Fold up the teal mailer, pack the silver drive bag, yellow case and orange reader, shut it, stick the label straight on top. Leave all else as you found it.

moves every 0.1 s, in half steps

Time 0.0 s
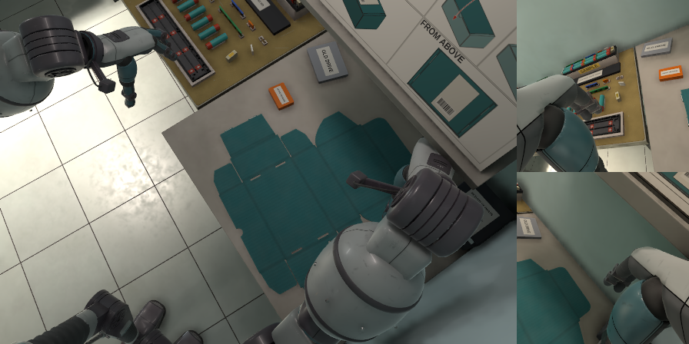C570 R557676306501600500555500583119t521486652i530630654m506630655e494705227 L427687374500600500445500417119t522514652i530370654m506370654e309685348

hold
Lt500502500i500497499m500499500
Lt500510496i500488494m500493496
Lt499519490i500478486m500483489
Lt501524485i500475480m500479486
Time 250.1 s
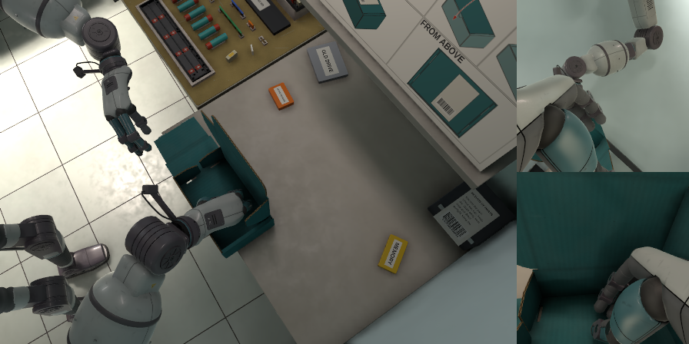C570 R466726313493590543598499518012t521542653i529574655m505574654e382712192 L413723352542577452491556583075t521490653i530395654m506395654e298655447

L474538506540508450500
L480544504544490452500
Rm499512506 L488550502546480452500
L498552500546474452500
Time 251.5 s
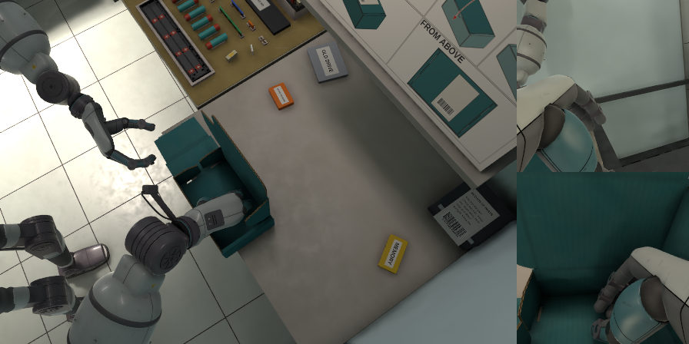C570 R466726312493590543598499518012t521542653i529574655m506574654e382712192 L411739356588547507491500600075t521490653i530394654m506395654e289659446

Rm498512505
hold
hold
L518502512
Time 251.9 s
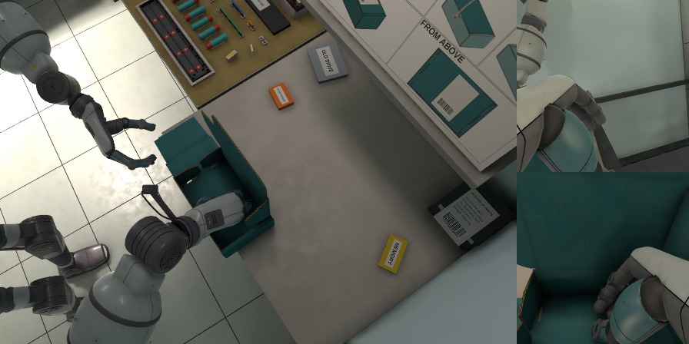C570 R466726313493590543598499518012t521542653i529574655m505575654e382712192 L412739356588547507492500600075t521490653i530394654m506395654e289659446

L534502522
Rm499512505 L536496524496500498500
L530488518494502496500t500499500i500502500m500502500
L516484510492502496500t500500499i500501500m500500501
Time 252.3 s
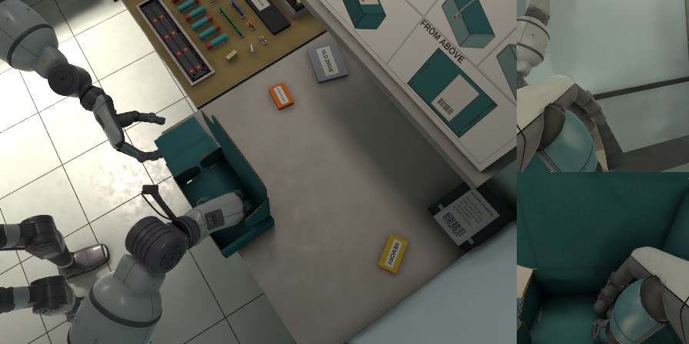C570 R466726313493590543598499518012t521542653i529574655m506574654e382712192 L418737360589545505493504600074t521490653i530395654m506395654e286664444

L506478504490502496500t500493500i500505500m500502500
L502478502490502494500t501483499i500511499m500506499
L502478500490502494500t501475498i500517499m500510499e456542474
Rm500512506 L502478500490502494500t500502500i500500501m500501500
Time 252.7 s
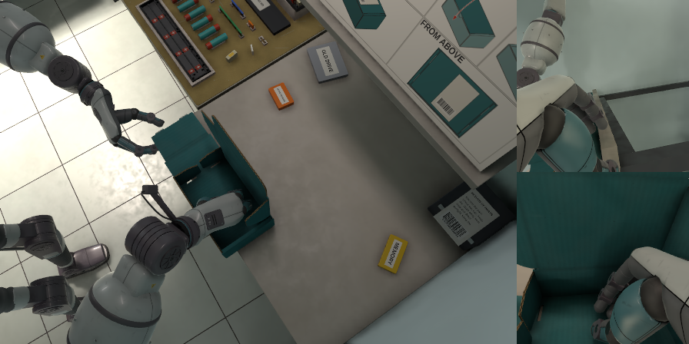C570 R466725313493590543598498518012t521542653i529574655m505575655e382712192 L418732360590543500495511599045t522471652i530408654m506402654e277673439

L508462494482502492500t499509501i500495501m500500501
L510452486474506492500t499509501i500496501m500502501
Rm499512505 L516442480470508492500t500501500i500500499
L524440476470508494500i500502500m500502500
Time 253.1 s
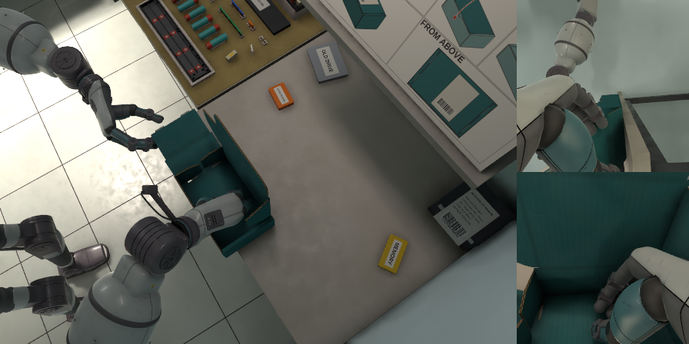C570 R466725312494590543598498518012t521542653i529574655m506575655e382712192 L420721357592537488501530595057t521481653i530403654m506404655e270684432

Rm499511504 L530448468468502500500t500497500i500503500m500502500
L538452462466496504500t500495500
Rm499510504 L542458454464490510500t501485498i500509499m500505499
L544462452464486514500t501478496i500513497m500508498
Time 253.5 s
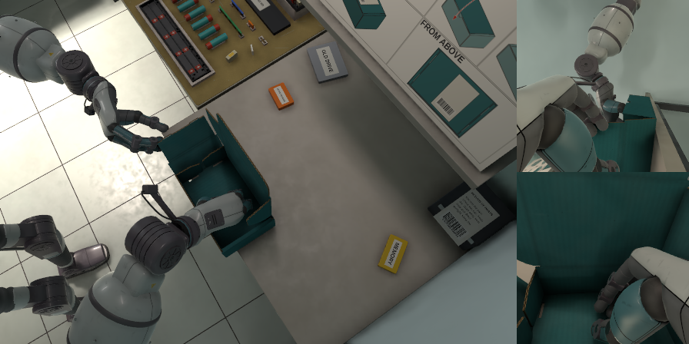C570 R466725313494590543598498518013t521542653i529574655m506577655e382712192 L427711349591537482497550586048t522475653i530407655m506406654e275691427

L548468452466484516500t502472493i500519496m500511497
Rm499508503 L552474454468484518500t502478494i500516497m500510498
L556482456472484520500t501489498i500509499m500507500
Rm499507503 L556488462476484520500t498520506i500490504m499497503
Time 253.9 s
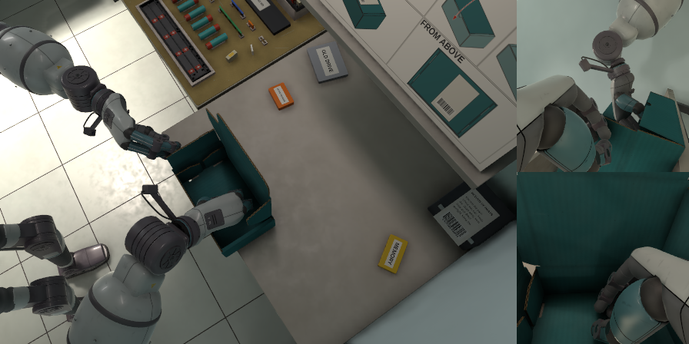C570 R466725313494590543598498518013t521542653i529574655m506577655e382712192 L439705338587546483477569569004t524448647i530427651m506419652e288695425

L536494476484490512500i500487504
Rm499506503 L514500492494496504500i500488503
Li500493501
Rm498506503 Li500493501
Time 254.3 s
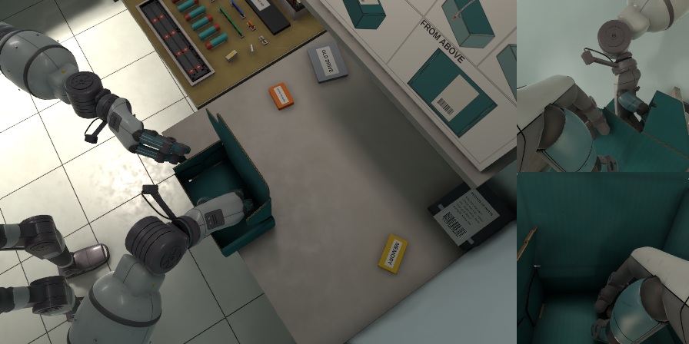C570 R466725313494590543598498518013t521542653i529574655m506577655e382712192 L442705336586549483472571564035t521470653i530415655m506414655e293696424

Rm499505503 L504502500
L516514502498494504500
Rm499504503 L530526506496488510500
L536528500498488512500
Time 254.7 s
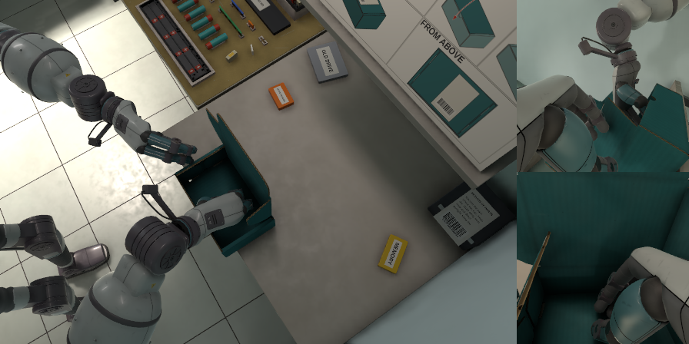C570 R466725313494590543598498518013t521542653i529574655m506576655e382712192 L445707337585551486467572562038t521471653i530411655m506413655e295697423

Rm499503503 L534522492502490510500
L528514482508494510500i501500500
L522508478512498512500
Rm499503502 L516504482518502516500i501501499
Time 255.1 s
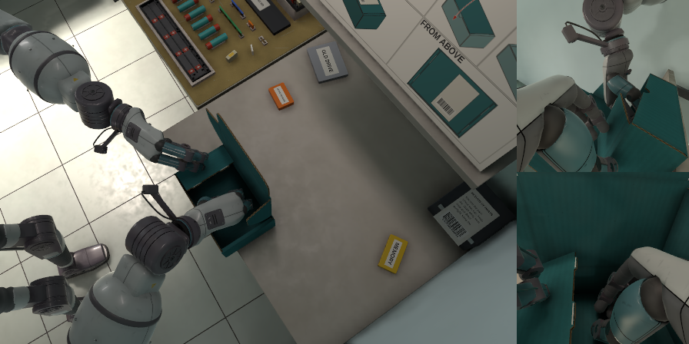C570 R466725313494590543598498518012t521542653i529574655m505576655e382712192 L450711333581559493458564564038t521471653i530412655m506413655e306691426

L510508488522502518500e576414544
L508508494524502520500i500501500e572418534
Rm500503502 L508512494530502526500e580418524
Rm500502502 L510512492534502530500i500503500e588418514
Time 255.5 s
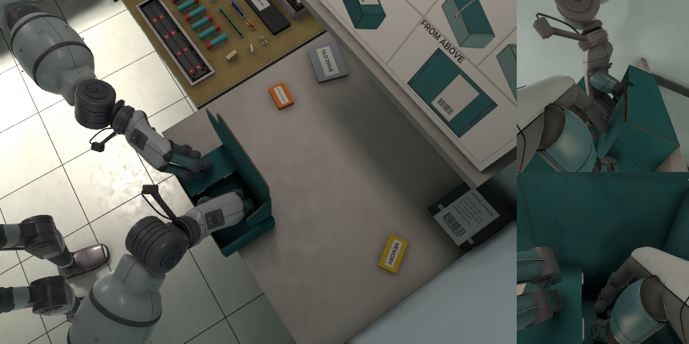C570 R466725313494590543598498518012t521542653i529574655m506576655e382712192 L452713332570571506451543576038t521471653i530412655m506413655e322675433

L510518490536502532500e596418504
L508522492536502532500e598420494
L506526494532502528500i500502500e584436486
L506530494524502524500
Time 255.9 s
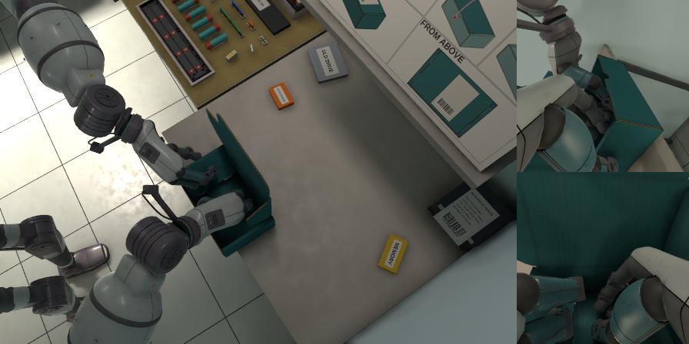C570 R467725313494590543598498518012t521542653i529574655m506575655e382712192 L452718331555580524446512583037t521471653i530414655m506413655e341659432

Rm499502501 L504536496516500516500
L504534498510500510500t500499500i500501500m500502500
Rm499501501 L502524502t500495500i500499500m500505500
Li500499500m500506500
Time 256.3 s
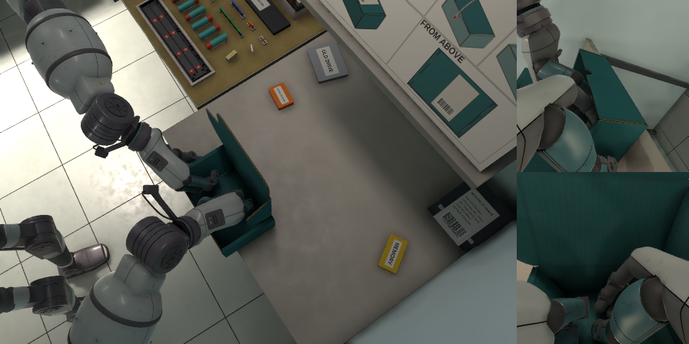C570 R467725313494590544598498518012t521542653i529574655m506575654e382712192 L452724331550581529446504584033t521468653i530413655m506417655e347658429

L498504504t500495500i500501500m500506500
L498502506t500496500i500501500m500506500
L498502506t500496500m500501500
Rm499500502 L498500506t500496500m500500499
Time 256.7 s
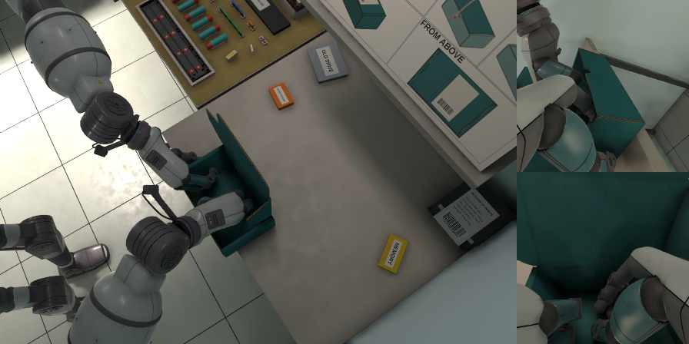C570 R467725313494590544598498518012t521542653i529574655m506575654e382712192 L452724332550581529446504584027t522463653i530413655m505419656e346658430

Lt500496500
L500500504t500496500
L500502506t500496500
L498502506t500496500
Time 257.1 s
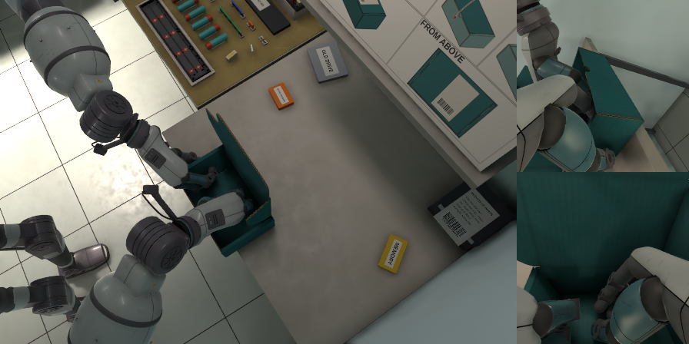C570 R467725313494590544598498518012t521542653i529574655m506574655e382712192 L451724332550582529446504584024t522459653i530412655m505417655e345657430

Lt500496500
Rm500501501 L500500504t500496500
L500500504498498500500t500497499i500504499m500503499
L502500502498498498500t501484494i500513497m501508497
